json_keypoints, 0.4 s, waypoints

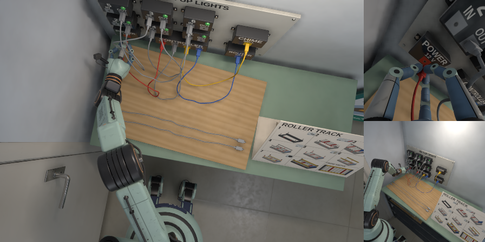R 691 294 981, 96 -2 -29, 5 -97 24, 8, tips 0 -13 147, 6 3 143, -12 10 146. Base. Camera 347 27 2015, 8 -1 -100, 17 -98 2
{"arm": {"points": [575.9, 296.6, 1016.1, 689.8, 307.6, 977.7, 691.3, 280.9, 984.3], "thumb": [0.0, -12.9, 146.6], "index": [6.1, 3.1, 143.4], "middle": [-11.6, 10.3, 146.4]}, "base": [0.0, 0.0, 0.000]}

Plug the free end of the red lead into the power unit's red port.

{"arm": {"points": [580.4, 295.4, 1014.1, 694.5, 304.3, 976.7, 695.9, 285.0, 981.5], "thumb": [0.0, -3.0, 141.4], "index": [1.0, 0.1, 140.4], "middle": [-1.7, 1.2, 140.4]}, "base": [0.1, 0.0, 0.000]}
